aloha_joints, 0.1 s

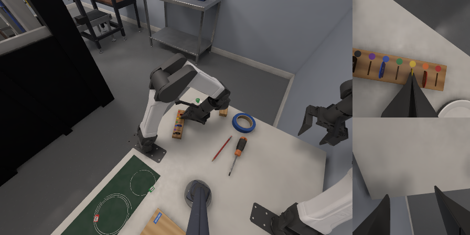R joints 0 24 74 81 89 1, 397 -297 127, 2 1 -100, 1 100 1, 75. L joints 36 22 108 73 105 -31, 278 225 38, -15 43 -89, 94 34 0, 0. Camera -98 37 635, 49 29 -82, 51 -86 0
[0.624, 0.387, 1.883, 1.271, 1.831, -0.549, 0.01, 0.001, 0.411, 1.300, 1.410, 1.561, 0.014, 1.00]

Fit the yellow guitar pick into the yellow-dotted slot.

[0.625, 0.389, 1.883, 1.271, 1.831, -0.548, 0.25, 0.001, 0.411, 1.300, 1.410, 1.561, 0.014, 1.00]
